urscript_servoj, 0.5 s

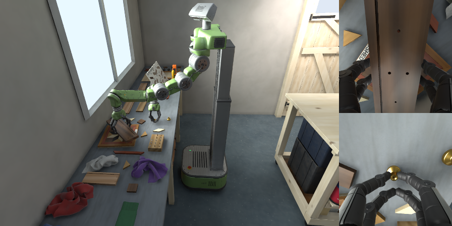R joints -46 8 53 34 40 -107 -102, 425 198 848, 0 15 -99, -100 -4 0, 9, tips 19 -15 147, 18 10 147, -18 6 145, -18 -5 145. L joints 22 42 20 38 44 -126 -114, 623 422 923, -1 0 -100, 71 70 -1, 88, tips 18 53 147, 18 -51 147, -18 -51 147, -18 53 146. Torso joints 741. Base. Camera 114 1541 1729, 12 -85 -51, -99 -11 -5
servoj([-0.8056, 0.1392, 0.9224, 0.5892, 0.7013, -1.8720, -1.7798]) # right
rq_move(237) # right
set_thumb([0.019, -0.015, 0.147]) # right
set_index([0.018, 0.010, 0.147]) # right
set_middle([-0.018, 0.006, 0.145]) # right
set_ring([-0.018, -0.005, 0.145]) # right
servoj([0.3916, 0.7383, 0.3515, 0.6655, 0.7716, -2.1920, -1.9819]) # left
rq_move(76) # left
set_thumb([0.018, 0.053, 0.147]) # left
set_index([0.018, -0.051, 0.147]) # left
set_middle([-0.018, -0.051, 0.147]) # left
set_ring([-0.018, 0.053, 0.146]) # left
set_torso([0.741])
set_base([0.000, 0.000, 0.0000])

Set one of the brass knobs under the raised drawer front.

servoj([-0.8057, 0.1369, 0.9229, 0.5910, 0.7009, -1.8704, -1.7807]) # right
rq_move(219) # right
set_thumb([0.019, -0.020, 0.147]) # right
set_index([0.018, 0.016, 0.147]) # right
set_middle([-0.018, 0.013, 0.146]) # right
set_ring([-0.018, -0.013, 0.146]) # right
servoj([0.3914, 0.7361, 0.3558, 0.6670, 0.7743, -2.1968, -1.9789]) # left
rq_move(107) # left
set_thumb([0.018, 0.024, 0.145]) # left
set_index([0.018, -0.004, 0.137]) # left
set_middle([-0.018, -0.003, 0.137]) # left
set_ring([-0.018, 0.002, 0.136]) # left
set_base([0.000, 0.000, 0.0002])
